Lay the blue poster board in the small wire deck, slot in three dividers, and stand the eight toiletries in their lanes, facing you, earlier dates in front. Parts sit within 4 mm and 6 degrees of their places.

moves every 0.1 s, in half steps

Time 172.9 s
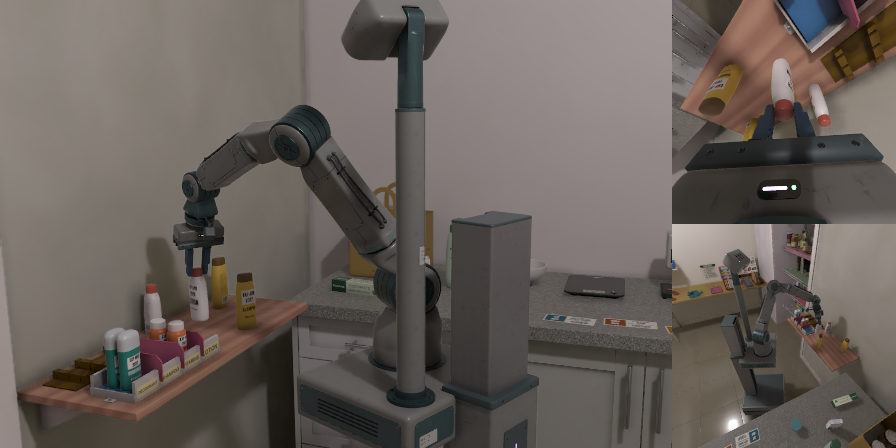C510 R413601665484595526416501446027e484515594

R498496485500462500500
R500496484500464500500
R500496484500464500500
R500498481498462501500
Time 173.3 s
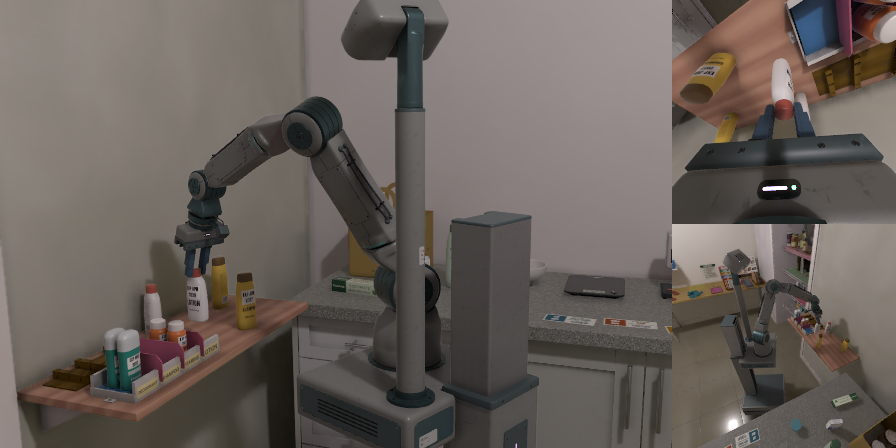C510 R413600662477595521435501424027e490511598

R500496481498462501500
R501496483500464500500
R501498483499464498500
R500498481499462498500
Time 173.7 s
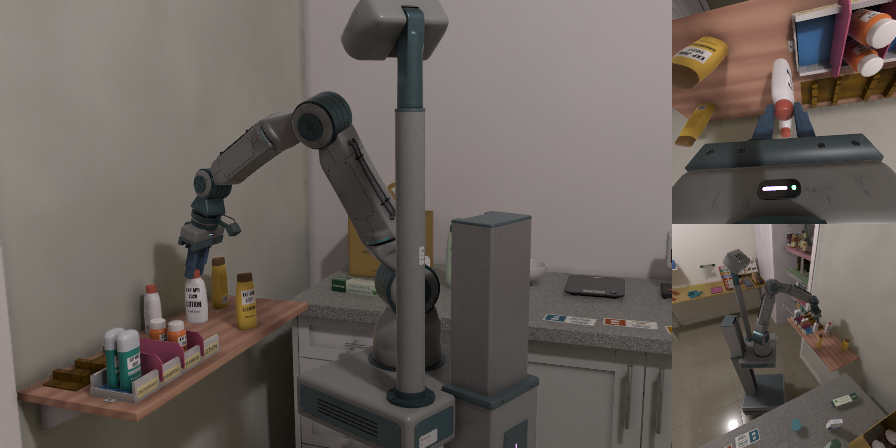C510 R413600658472595513459500409027e495508603

R501498483500462500500
R503498482500462500500
R503500482500464500500
R501500483500464500500e504498507
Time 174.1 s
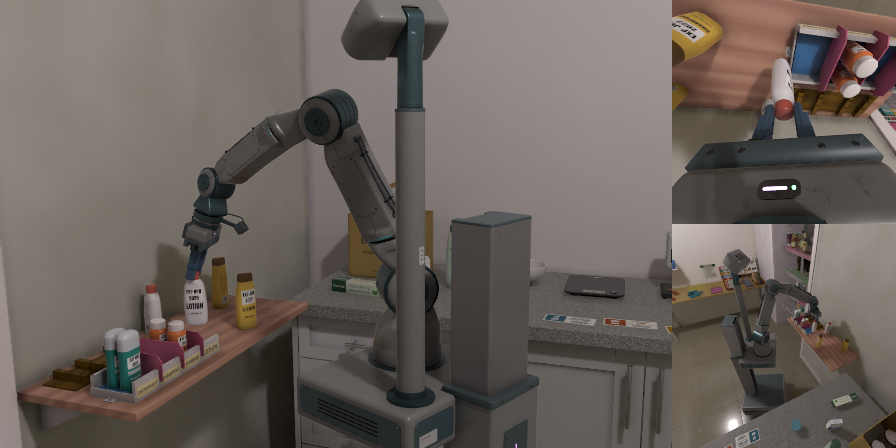C510 R413600654469595505486500401027e498506606

R501500483500462500500
R502500480500462500500
R503500482500464500500
R503500482500464500500
